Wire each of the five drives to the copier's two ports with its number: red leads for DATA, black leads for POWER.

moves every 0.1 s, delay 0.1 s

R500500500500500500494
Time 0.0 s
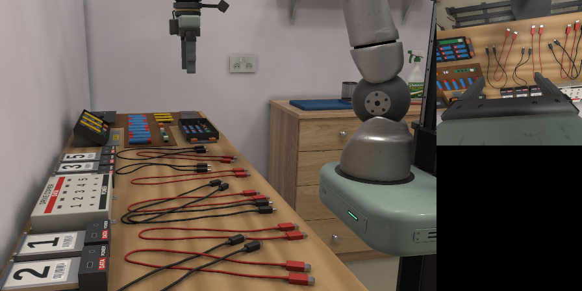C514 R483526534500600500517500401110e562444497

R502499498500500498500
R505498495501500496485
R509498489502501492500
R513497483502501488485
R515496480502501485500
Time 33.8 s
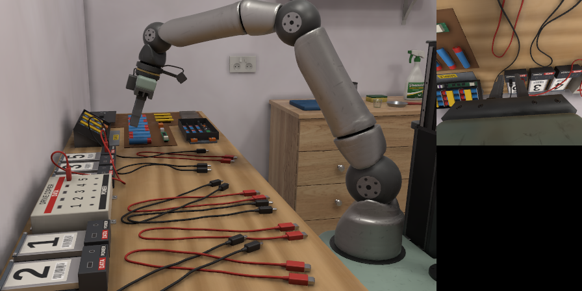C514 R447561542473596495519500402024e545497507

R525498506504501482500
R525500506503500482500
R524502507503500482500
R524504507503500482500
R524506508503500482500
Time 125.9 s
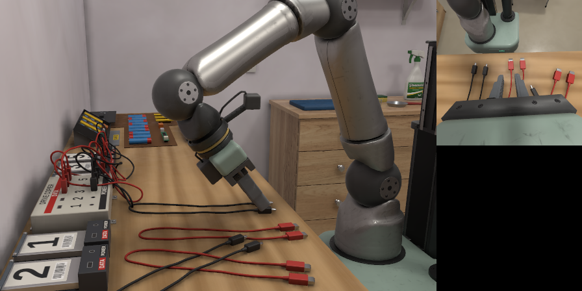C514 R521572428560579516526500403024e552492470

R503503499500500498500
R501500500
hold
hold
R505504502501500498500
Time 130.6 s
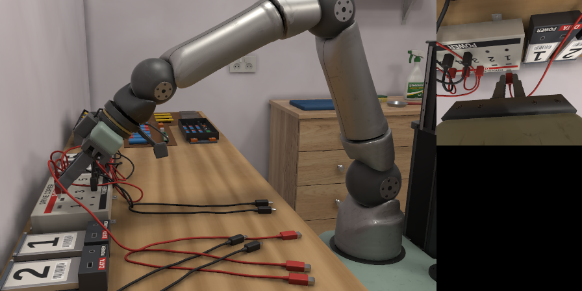C514 R434565430432572486520500402015e553492472

R500504499500500501500
hold
hold
hold
R500502500
R500504501
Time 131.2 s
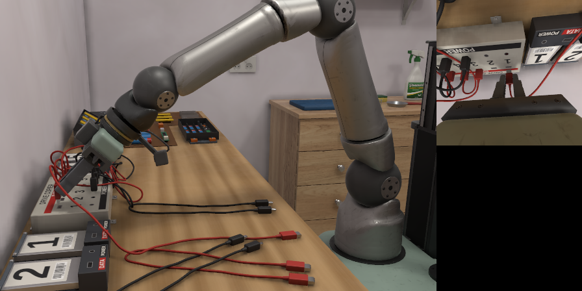C514 R434566430431571486519500402015e552492471

R500506501
R500508500
R500510499
R500513500
R499516500500501498500
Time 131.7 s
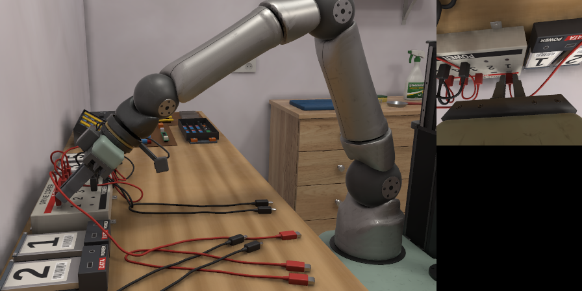C514 R434570430430570486520500402015e552492470

R499517500
R499516500
R499515500501500496500
R499511500501500496500
R500506500501500498500
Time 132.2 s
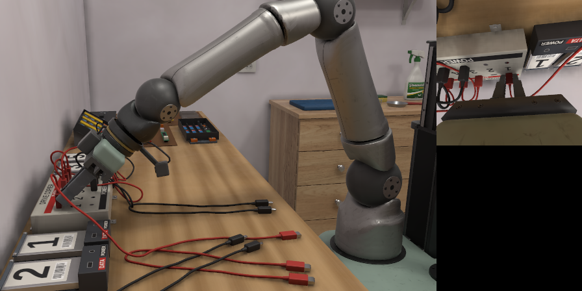C514 R434570430430570486519500402015e552492470

R500502500
R500499500
R500499501500500499500
hold
hold
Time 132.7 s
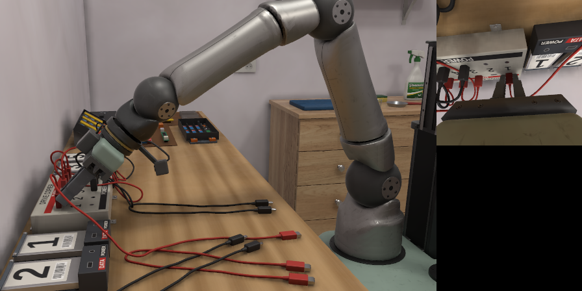C514 R434570430431571486519500402015e552492470

R500499500500500500510
R500499500500500500509
hold
hold
R501496501501500499500
R504489501501500496500
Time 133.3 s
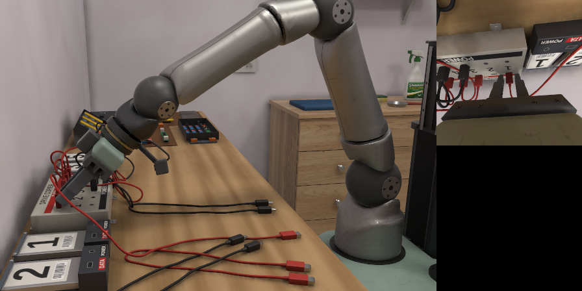C514 R434570430431571486519500402024e552492471

R509480502502500491500
R516472503503500486500
R523469504503499483500
R530472505503499482500
R535480505503499482500
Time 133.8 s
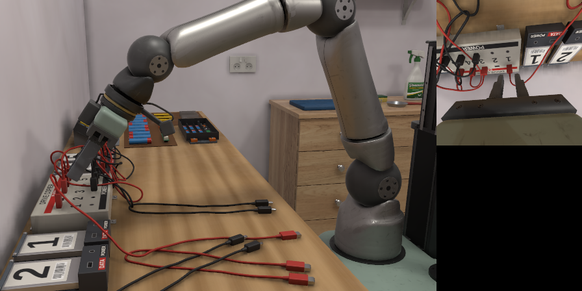C514 R441558432446583489520500402024e554491474

R540488503504499482500
R542494501504499482500
R543499499504500482500
R543502497504500482500
R543504495504499482500
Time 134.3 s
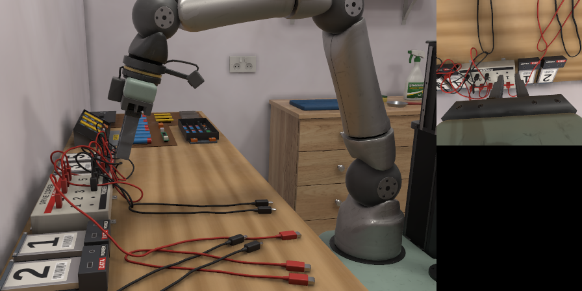C514 R465552433480598495521499402024e558489475

R542507494505499481500
R541510492505500481500
R540512490504500482500
R541514488504499482500e492503497
R540515487505499482500
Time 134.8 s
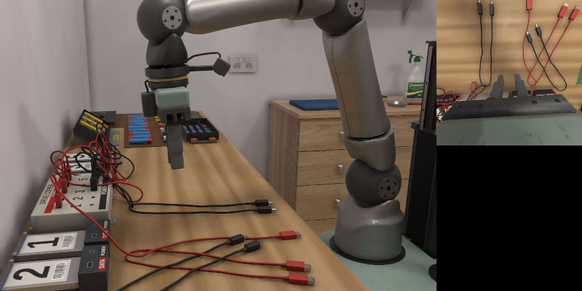C514 R488556428513599502522499403024e557490474

R538517488505500482500
R538517488504500482500
R538518489504499482500
R537518491504499483500
R535520493504499483500
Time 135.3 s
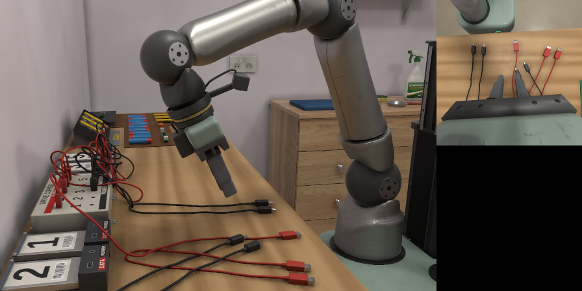C514 R507565422542590510523500403024e552492470

R529518495503500486500
R521513497503500490500
R513507499502500494500
R505504499500500497500
R502501500
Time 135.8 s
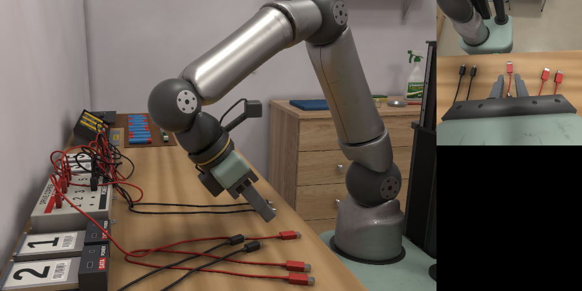C514 R521573420561577516524500403024e548494467

hold
R500500500500500500500
hold
hold
R506504501501500498500
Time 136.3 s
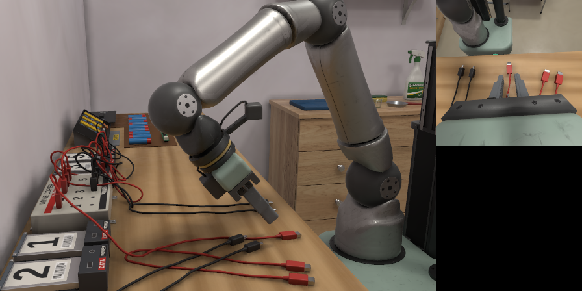C514 R522573420562577515524500403024e548495467

R511508503501501496500
R514511504501501495500
R515512504501501495500
R512513502501501496500
R507512502
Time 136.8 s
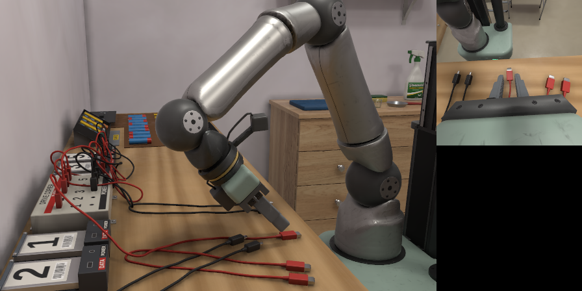C514 R528578421568572516523500403024e547495467

R504508501
R502505501
hold
R500501500
R500500500500500500476
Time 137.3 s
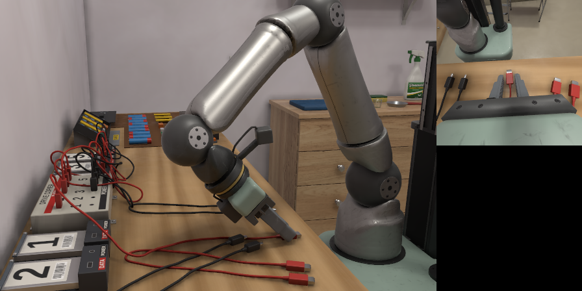C514 R530582422569571516522500403024e546495467

hold
hold
hold
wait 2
R499492499500500503500
R497483499499500506500
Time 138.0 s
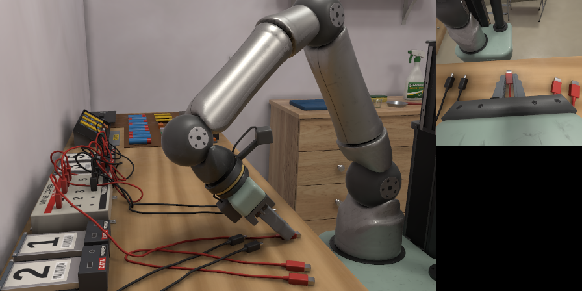C514 R530581422569571516522500403015e546495467

R489478498497500511500
R480478497496500515500
R474480495496500517500
R471483494496501518500
R469485494496501518500
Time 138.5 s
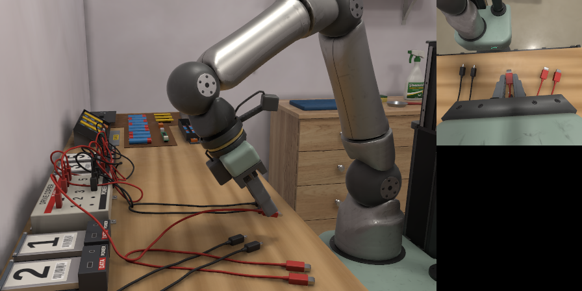C514 R520570420548587511522500402015e555491470

R469486494496500518500
R469488494496500518500
R469489495496500518500
R468490495496501518500
R467492494496501517500
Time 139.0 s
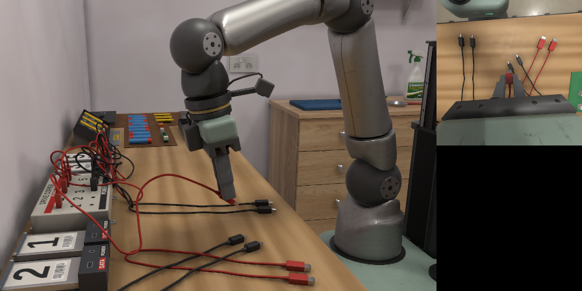C514 R503563417516599503521500402015e561489472

R467493493496500517500
R467495494497500518500
R467497494496501518500
R467498494496501518500
R467500494496500518500
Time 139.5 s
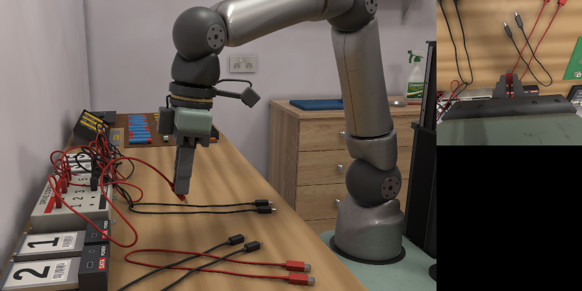C514 R484560413484599496520500402015e563488472

R466501494496500518500
R466503494496500518500
R466503494496500518500
R467505495497501518500
R469508495497501518500
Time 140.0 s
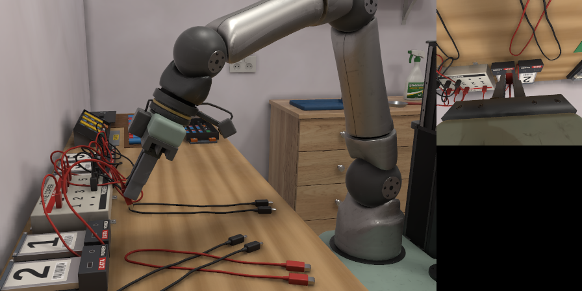C514 R465561410452587490520500402015e562489472

R475512495497500516500
R482516496497500513500
R489515498498500510500
R495511499499500506500
R498507500499500503500
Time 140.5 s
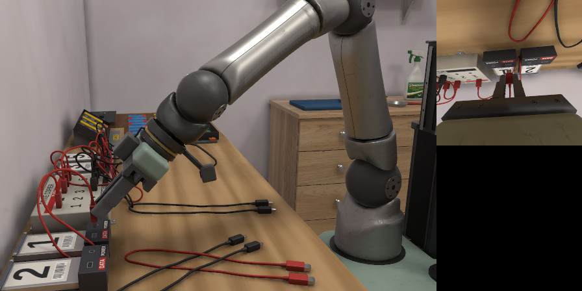C514 R455568408431571486520500402015e560490468

R499504500
hold
hold
hold
R500502500
R500504500
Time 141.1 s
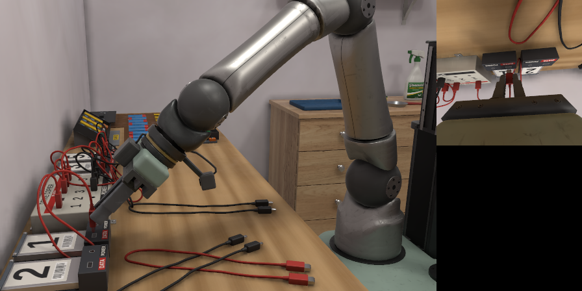C514 R455569408431571486519500402015e560490467

R501506500
R501507500
R500509500
R500512500
R500516500501500498500
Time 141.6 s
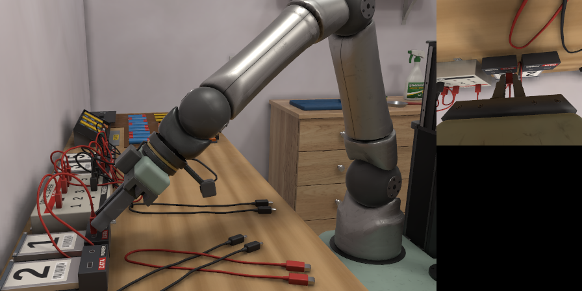C514 R455572408430570486520500402015e559490466

R499517500501500497500
R499516500
R499515500
R500510500
R500505501501501498500
